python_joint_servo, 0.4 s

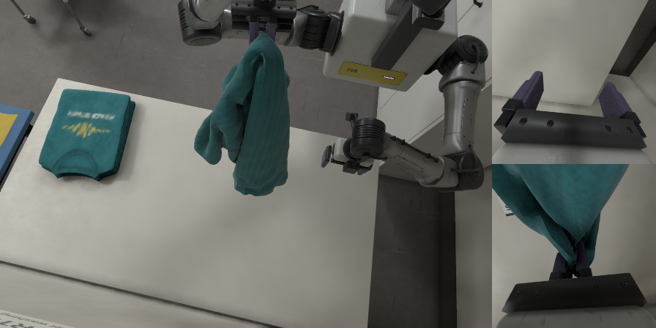R joints 123 54 -55 96 74 -85 31, 481 -337 758, 95 16 -25, -16 99 0, 10. L joints 85 3 -65 95 87 -115 91, 443 -71 329, 0 0 -100, 0 100 0, 94. Torso joints 306. Base. Camera 794 -305 1138, -34 -4 -94, -21 98 3
right.servo_j([2.142, 0.944, -0.968, 1.669, 1.293, -1.490, 0.546])
right.gripper.move(0.010)
left.servo_j([1.484, 0.049, -1.130, 1.662, 1.518, -2.013, 1.583])
left.gripper.move(0.094)
torso.move(0.306)
base.move(0.000, 0.000, 0.000)

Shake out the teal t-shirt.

right.servo_j([2.199, 0.873, -0.960, 1.542, 1.297, -1.531, 0.484])
right.gripper.move(0.006)
left.servo_j([1.484, 0.049, -1.130, 1.661, 1.517, -2.013, 1.582])
